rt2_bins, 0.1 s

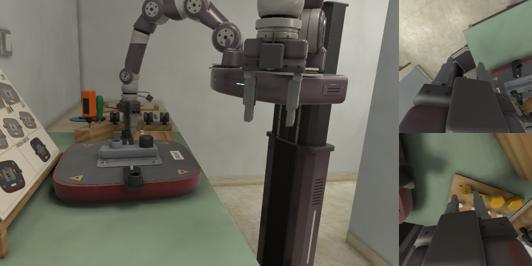R 371 -433 867, 0 1 -100, 31 -95 -1, 37. L 297 403 1074, 0 1 -100, 70 -71 0, 58. Base. Camera 606 806 1156, -40 -89 -23, -92 40 4

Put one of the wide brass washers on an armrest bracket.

0 128 128 127 128 128 128 155 128 128 128 128 128 128 98 128 128 128
